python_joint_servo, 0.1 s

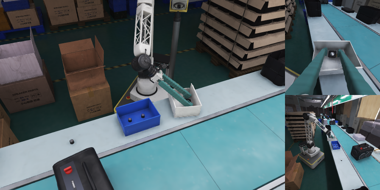R joints -17 3 126 -125 -65 -122, 458 444 40, -23 71 -67, 95 31 0, 65. Torso joints 28. Camera 1480 549 972, -69 -29 -67, -38 93 -1
arm.servo_j([-0.302, 0.060, 2.197, -2.185, -1.142, -2.124])
arm.gripper.move(0.065)
torso.move(0.028)

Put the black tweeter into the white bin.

arm.servo_j([-0.303, 0.057, 2.193, -2.187, -1.146, -2.119])
